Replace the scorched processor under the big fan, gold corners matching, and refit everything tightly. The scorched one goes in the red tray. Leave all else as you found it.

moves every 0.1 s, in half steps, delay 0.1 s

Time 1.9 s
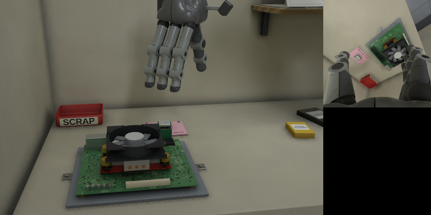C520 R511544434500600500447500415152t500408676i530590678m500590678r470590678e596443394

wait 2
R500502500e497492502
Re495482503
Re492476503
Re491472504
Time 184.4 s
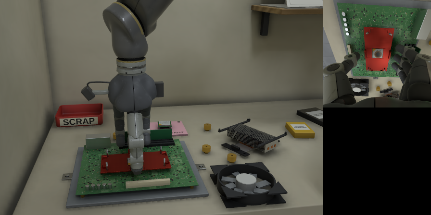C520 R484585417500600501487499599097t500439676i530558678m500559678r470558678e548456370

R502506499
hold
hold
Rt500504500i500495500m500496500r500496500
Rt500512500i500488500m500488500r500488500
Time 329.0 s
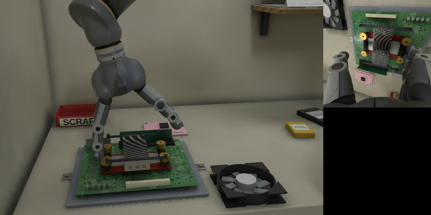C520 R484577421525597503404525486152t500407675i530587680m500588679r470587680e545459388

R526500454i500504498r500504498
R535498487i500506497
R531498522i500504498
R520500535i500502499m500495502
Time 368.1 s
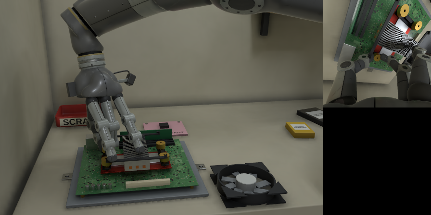C520 R467584423515596476553471420015t500480674i530601674m500518678r470596676e528495376

R499498498500496500500t500512496m500480492r500499500
R498498497500470500500t500499500m500500501r500499500
R498498497499442498500t500498500m500502500r500501500
R499500498499428498500t500497500m500503500r500501500
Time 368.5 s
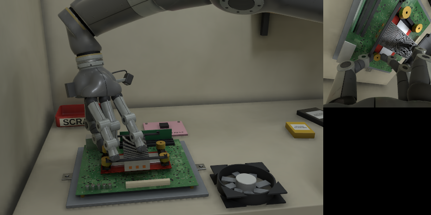C520 R467584423518596478561472426017t500478675i530601674m500518678r470595676e528495377

R500500497500430500500m500503499
R500500497500458500500
Rt500499500
Rt500499499
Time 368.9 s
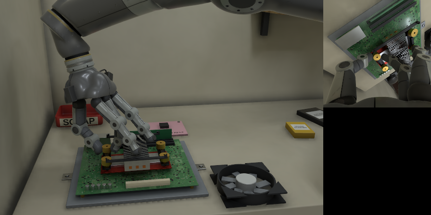C520 R467584422526596488588471462023t500475675i530601674m500522678r470596676e528494377

R501500502500500500500
Rt500501500i500510494m500502500r500512494
Rt500499501i500523483m500499500r500528481
Rt500502501i500523483m500496500
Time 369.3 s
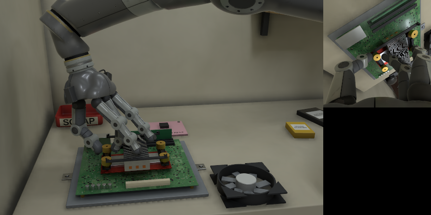C520 R467584423526596488588471462024t500475674i530602674m500522678r470598675e528494377

Rt500502501
Rt500503501m500496501r500507494
Rt500501500m500498500
Rt500513495i500496503m500478491r500497503
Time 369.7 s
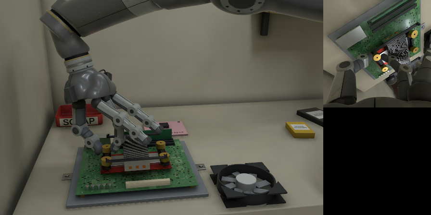C520 R467584423526596488588471462021t500476676i530624657m500520678r470623658e528494377

Rt500526488i500493506m500461478r500494505
Rt500533483i500493506m500452469r500493506
Ri500492506r500492506
R500498500500514500500t500532484i500492506m500452469r500492506
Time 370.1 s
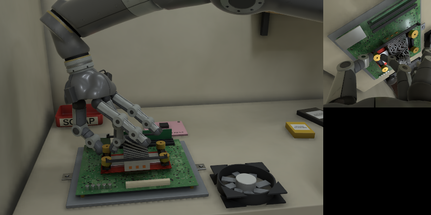C520 R467584423526596488588471462015t500479674i530619662m500517677r470619661e528494377

R501498502500534500500i500492506r500492506
R501498502499544498500i500492505r500492505
R501498502499544498500i500492505r500492505e498508501
R502498503502532499500i500492505r500492505
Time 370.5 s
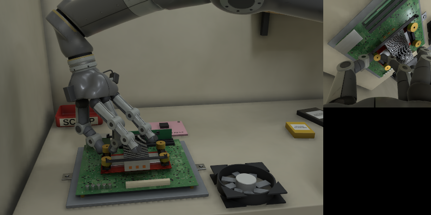C520 R467584422523596483578471445015t500479674i530610668m500517677r470610668e528494378

Ri500492505r500492505
Rt500531485i500492504m500452468r500492504
hold
R503498500499502498500
